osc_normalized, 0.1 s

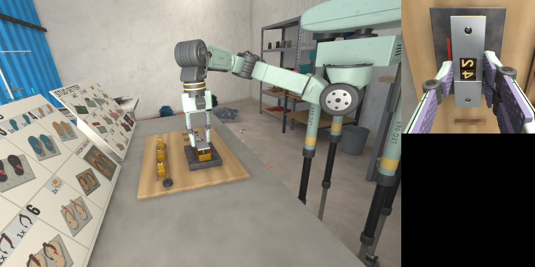R 675 -199 81, 0 0 -100, 92 -39 0, 35. Base. Camera 973 283 324, -49 -79 -37, -82 56 -9

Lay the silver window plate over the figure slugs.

[0.000, 0.002, -0.013, 0.000, 0.000, 0.000, 0.51, 0.000, 0.000, 0.000]
